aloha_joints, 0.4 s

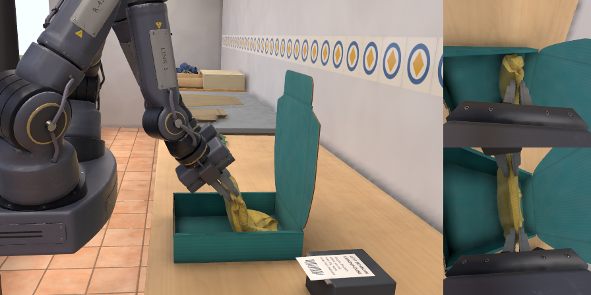R joints -45 47 -34 137 -10 -35 -63, 426 -73 134, 63 25 -74, 77 -2 64, 6. L joints -69 60 -48 134 -10 -26 137, 428 55 133, 64 -10 -76, 76 -2 64, 8. Torso joints 579. Base. Camera 274 -937 458, 14 96 -25, 99 -14 3
[-1.197, 1.044, -0.846, 2.332, -0.178, -0.453, 2.395, 0.07, -0.792, 0.824, -0.596, 2.395, -0.176, -0.614, -1.092, 0.06, 0.579, 0.000, 0.000, 0.000]

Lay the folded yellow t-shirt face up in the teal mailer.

[-1.149, 1.010, -0.778, 2.346, -0.051, -0.463, 2.245, 0.06, -0.795, 0.840, -0.592, 2.408, -0.166, -0.636, -1.091, 0.05, 0.579, 0.000, 0.000, 0.000]
